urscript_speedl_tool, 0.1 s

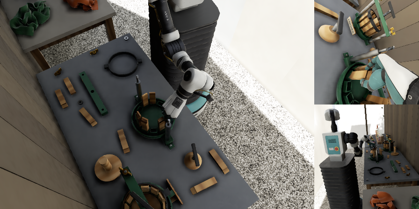R 43 974 482, -30 94 15, -47 -1 -88, 19, tips 15 23 125, 15 70 126, 7 44 63, -10 42 57, -22 42 52. Base. Camera 1104, -1 87 48, 100 1 0

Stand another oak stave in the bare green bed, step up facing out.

speedl(in_tool([0.006, -0.002, -0.089, 0.00, 0.00, 0.00]), a=5)
rq_move(205)
set_thumb([0.000, 0.000, 0.000])
set_index([0.000, 0.000, 0.000])
set_middle([0.000, 0.000, 0.033])
set_ring([0.000, -0.012, 0.022])
set_little([0.000, 0.000, 0.000])
set_base([0.000, 0.000, 0.00])
